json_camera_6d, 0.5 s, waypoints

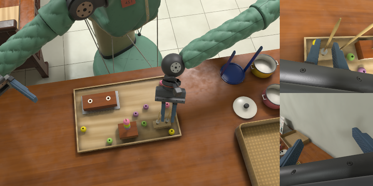R -290 53 592, 83 54 -17, -55 70 -46, 110. L 107 99 1005, -7 96 28, -100 -9 5, 26. Camera 1048, -1 -40 -91
{"right": {"position": [-0.290, 0.053, 0.592], "rotation": [0.125, -0.471, -0.873, -0.547, 0.701, -0.457], "gripper": 0.110}, "left": {"position": [0.107, 0.099, 1.005], "rotation": [-0.071, 0.274, -0.959, -0.995, -0.086, 0.049], "gripper": 0.026}}

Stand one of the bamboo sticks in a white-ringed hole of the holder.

{"right": {"position": [-0.290, 0.053, 0.592], "rotation": [0.126, -0.472, -0.873, -0.547, 0.701, -0.458], "gripper": 0.110}, "left": {"position": [0.107, 0.099, 1.005], "rotation": [-0.071, 0.274, -0.959, -0.995, -0.086, 0.049], "gripper": 0.000}}
